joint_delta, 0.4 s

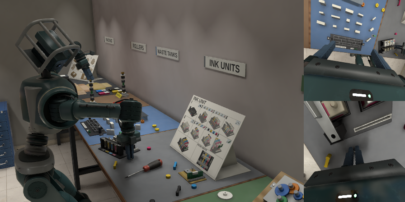R joints 94 45 -115 123 -101 73 -24, 357 -174 14, 0 -5 -100, 97 22 -1, 8. L joints -1 85 47 121 108 -111 35, 316 387 319, 33 -16 -93, -2 -99 16, 110. Torso joints 369. Base. Camera -112 -1585 703, 38 89 -27, 92 -40 -4

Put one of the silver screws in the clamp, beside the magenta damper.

R521531524515542502471492 L500501500500500500501500 B500500500
